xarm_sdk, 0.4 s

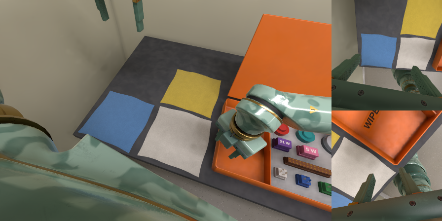R 337 -49 167, 1 0 -100, -53 -85 -1, 52. L 439 353 389, 0 0 -100, 1 -100 0, 110. Base. Head 29 57. Camera 109 34 615, 47 26 -84, 48 -88 0
right.set_servo_cartesian([336.6, -48.6, 167.4, -179.6, -0.4, -31.7])
right.set_gripper_position(402)
left.set_servo_cartesian([439.5, 353.1, 388.9, -180.0, 0.1, 0.6])
left.set_gripper_position(850)
base.move(0.0, 0.0, 0.0)
head.move(28.6, 57.3)

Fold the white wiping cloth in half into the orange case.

right.set_servo_cartesian([324.1, -21.5, 164.6, -179.7, -0.4, -24.4])
left.set_servo_cartesian([442.0, 305.9, 338.9, -179.9, 0.2, 2.2])
left.set_gripper_position(748)
base.move(0.1, 0.2, 0.0)
head.move(28.5, 57.3)
